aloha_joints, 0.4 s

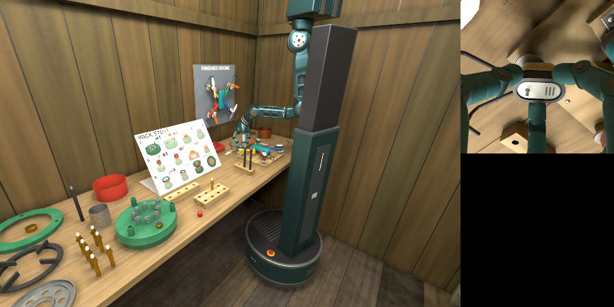R joints -45 -17 108 -9 -53 -165, 279 182 862, -1 2 -100, -84 -54 0, 34, tips 0 -24 152, 22 12 152, -23 13 152. Torso joints 822. Base. Camera -723 941 1352, 76 -51 -40, -55 -83 1
[-0.784, -0.289, 1.894, -0.156, -0.919, -2.872, 0.23, 0.000, -0.024, 0.152, 0.022, 0.012, 0.152, -0.023, 0.013, 0.152, 0.822, 0.000, 0.000, 0.000]

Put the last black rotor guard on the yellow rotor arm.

[-0.784, -0.287, 1.866, -0.159, -0.892, -2.866, 0.13, 0.000, -0.019, 0.150, 0.014, 0.011, 0.150, -0.013, 0.008, 0.148, 0.822, 0.000, 0.000, 0.001]
